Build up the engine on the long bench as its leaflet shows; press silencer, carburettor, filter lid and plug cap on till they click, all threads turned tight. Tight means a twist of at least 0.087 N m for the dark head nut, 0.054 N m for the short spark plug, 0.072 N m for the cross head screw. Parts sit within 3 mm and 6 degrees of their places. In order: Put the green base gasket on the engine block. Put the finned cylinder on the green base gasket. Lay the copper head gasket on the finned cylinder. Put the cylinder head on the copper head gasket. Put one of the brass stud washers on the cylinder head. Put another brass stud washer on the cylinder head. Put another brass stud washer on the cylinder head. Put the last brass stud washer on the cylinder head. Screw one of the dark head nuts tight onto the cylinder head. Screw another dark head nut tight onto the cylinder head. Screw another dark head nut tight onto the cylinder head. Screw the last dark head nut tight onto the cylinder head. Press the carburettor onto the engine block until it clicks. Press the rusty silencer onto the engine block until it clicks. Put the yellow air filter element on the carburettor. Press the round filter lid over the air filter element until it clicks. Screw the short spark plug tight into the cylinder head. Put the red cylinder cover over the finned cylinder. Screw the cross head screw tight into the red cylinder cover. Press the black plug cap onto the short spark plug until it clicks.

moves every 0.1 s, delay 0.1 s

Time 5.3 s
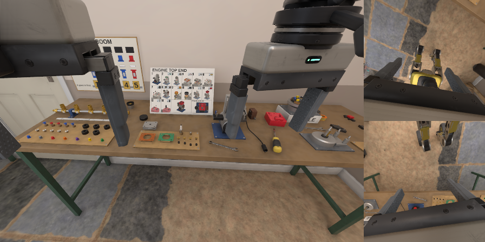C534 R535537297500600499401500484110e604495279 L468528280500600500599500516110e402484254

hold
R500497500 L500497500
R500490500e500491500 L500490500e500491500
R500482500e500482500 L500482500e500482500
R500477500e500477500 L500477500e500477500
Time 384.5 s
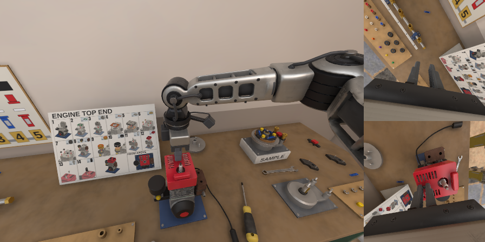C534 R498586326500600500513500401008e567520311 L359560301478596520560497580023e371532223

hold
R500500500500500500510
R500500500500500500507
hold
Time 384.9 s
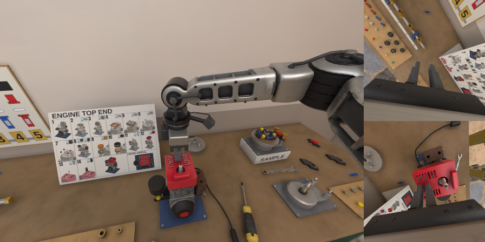C534 R498586327500600500511500401015e567520311 L359560301478596520560497580023e371532223

hold
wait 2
R500496500
R501490499e501492498
R505484498e505488496
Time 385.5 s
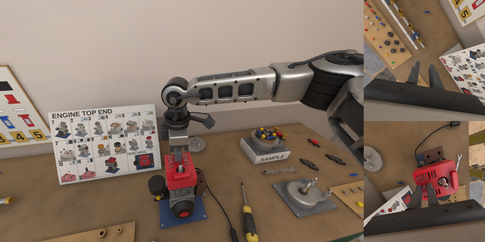C534 R497586326500600500511500401015e567519311 L359560301478596520560497580023e371532223

R512481495500498500500
R526486489498490500500
R540495482496481500500
R548507477494472500500
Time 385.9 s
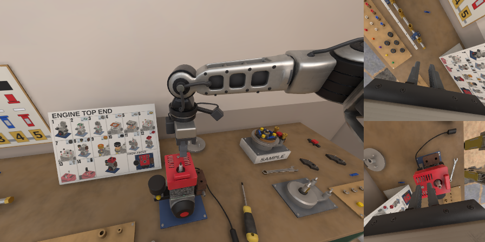C534 R503579324499600499517499402015e574515309 L359560301478596520560497580023e371532223

R549517475493466501500
R545527473492461503500
R541534473491458504518
R535540473491457505500
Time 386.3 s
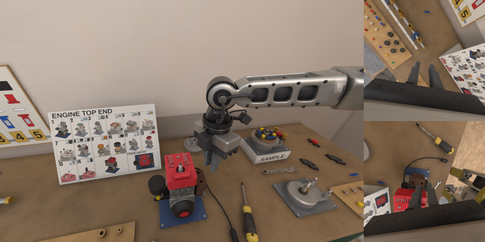C534 R524585313500599489562492422015e593522302 L359559301478596520560497580023e371532223

R530544474491457507500
R524548476492460508500e515521489
R518550477493465508500e509521493 Le500499499
R512548480494473506500e503523497
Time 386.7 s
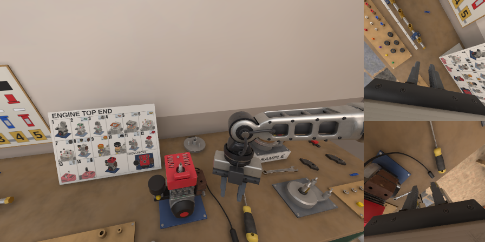C534 R537604302500597476596493474033e604533296 L359559301478596520560497580023e371532223

R507544483496481505500e498521500
R503532489498490503500
R501520494
R500509497
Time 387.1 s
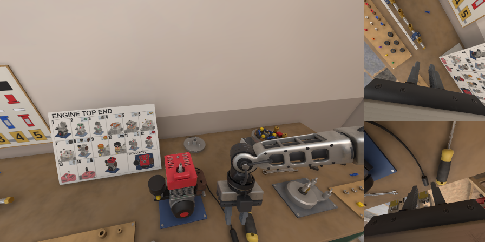C534 R541622295501595470600500504033e604541295 L359560301478596520560497580023e371532223

hold
hold
hold
R501505499
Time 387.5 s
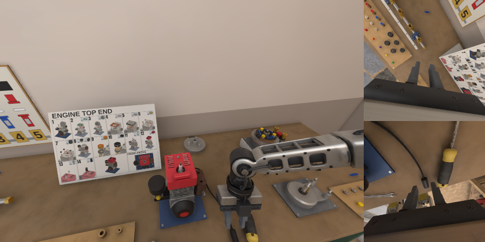C534 R541625294501595470600500504033e604542295 L359560301478596520560497580023e371532223

R501511497501499500500
R501518495
R501522493
R501518494
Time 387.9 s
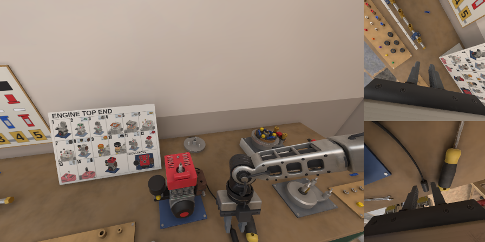C534 R541631292502596471600500505033e604544295 L359560301478596520560497580023e371532223

R500510497
R499504499
hold
hold
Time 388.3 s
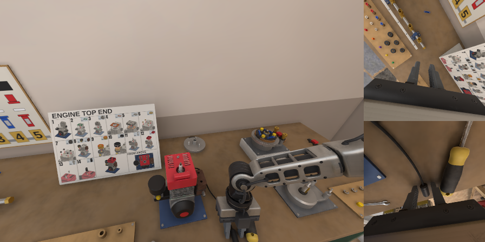C534 R541635291502596471600500505033e603547295 L359560301478596520560497580023e371532223

R500500500500500500476
hold
hold
hold
hold
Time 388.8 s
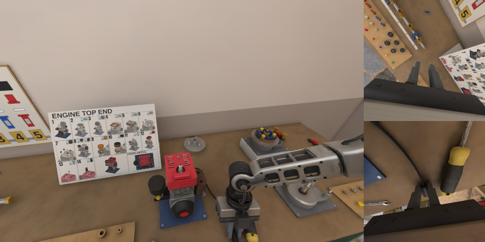C534 R541635291502596471600500505018e603547295 L359560301478596520560497580023e371532223

hold
R501496500
R501491501
R501489503
R501489506500499501500
R504485516500497503500
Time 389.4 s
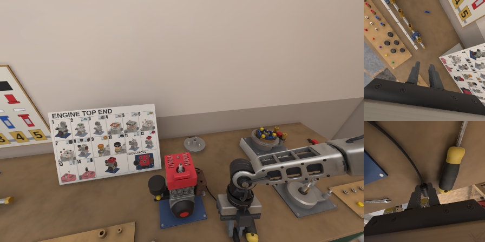C534 R541632291501596471600500505018e604546295 L359560301478596520560497580023e371532223

R507478526501495508500
R505468532503488517500
R502459534506482525500
R496454531510478530500
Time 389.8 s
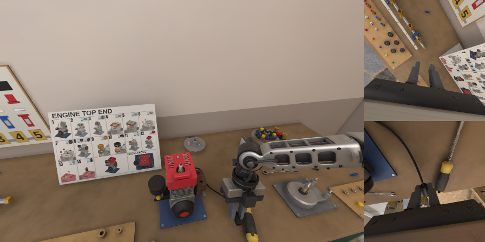C534 R543622301491596473598514515018e610541290 L359560301478596520560497580023e371532223

R491453526514476533500
R487454521518476533500
R484455518521477532500
R479455514524478531500
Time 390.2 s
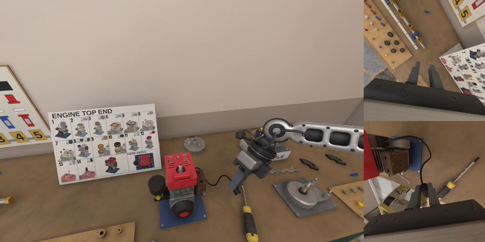C534 R540602313455587482572548551018e619538278 L359560301478596520560497580023e371532223

R475456512526480530500
R469457508529483529500e506497490
R462459505531486528500e502500495
R455465500532489526500e498507502
